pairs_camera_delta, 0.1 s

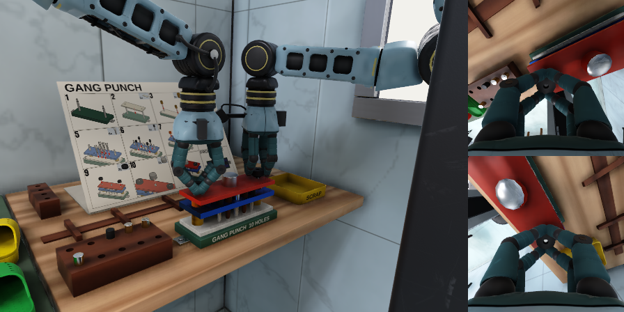R 49 28 663, -3 97 25, -18 -25 95, 0, tips 19 -4 128, 19 6 130, -19 5 129, -19 -6 130. L -65 51 565, -3 97 25, 96 -4 26, 0, tips 20 5 129, 19 -4 129, -19 -5 129, -19 3 128. Base. Camera 295, 3 -97 -25

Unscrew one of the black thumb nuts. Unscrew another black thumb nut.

R: position x=+0 y=-1 z=-1 rotation rx=+0.9 ry=-35.8 rz=-9.2 thumb thumb_x=-1 thumb_y=-1 thumb_z=+1 index index_x=+0 index_y=-3 index_z=-1 middle middle_x=+0 middle_y=-2 middle_z=-1 ring ring_x=+0 ring_y=+4 ring_z=-2 | L: position x=+0 y=+0 z=+0 rotation rx=+1.4 ry=-36.4 rz=-9.0 thumb thumb_x=-1 thumb_y=-2 thumb_z=-1 index index_x=+0 index_y=+6 index_z=-2 middle middle_x=+0 middle_y=+7 middle_z=-3 ring ring_x=+0 ring_y=-4 ring_z=-1 | base forward=+0 left=+0 turn_left=+0.0
